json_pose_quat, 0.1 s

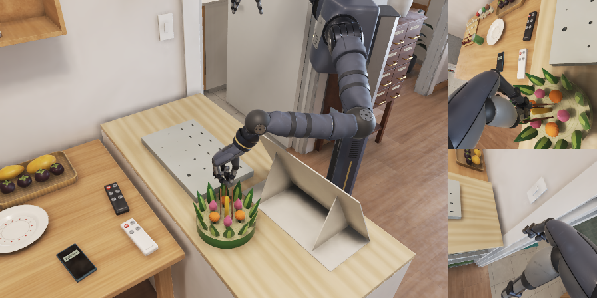R 402 -181 455, 0 0 -100, 100 0 0, 96, tips 15 -12 123, 21 106 124, 4 106 125, -13 107 122, -28 104 102. L 439 612 183, -12 21 -97, -98 14 15, 0, tips 14 -41 124, 23 -48 125, 6 -51 125, -10 -40 65, -22 -39 58. Base. Camera 412 1485 959, 4 -80 -60, -100 -6 2
{"right": {"position": [0.402, -0.181, 0.455], "rotation": [0.000, -0.707, -0.707, 0.000], "gripper": 0.096, "thumb": [0.015, -0.012, 0.123], "index": [0.021, 0.106, 0.124], "middle": [0.004, 0.106, 0.125], "ring": [-0.013, 0.107, 0.122], "little": [-0.028, 0.104, 0.102]}, "left": {"position": [0.439, 0.612, 0.183], "rotation": [0.022, -0.644, 0.756, 0.118], "gripper": 0.000, "thumb": [0.014, -0.041, 0.124], "index": [0.023, -0.048, 0.125], "middle": [0.006, -0.051, 0.125], "ring": [-0.010, -0.040, 0.065], "little": [-0.022, -0.039, 0.058]}, "base": [0.000, 0.000, 0.000]}

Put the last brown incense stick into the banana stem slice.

{"left": {"position": [0.438, 0.611, 0.180], "thumb": [0.015, -0.042, 0.125], "index": [0.023, -0.050, 0.125], "middle": [0.006, -0.051, 0.124], "little": [-0.021, -0.039, 0.058]}}
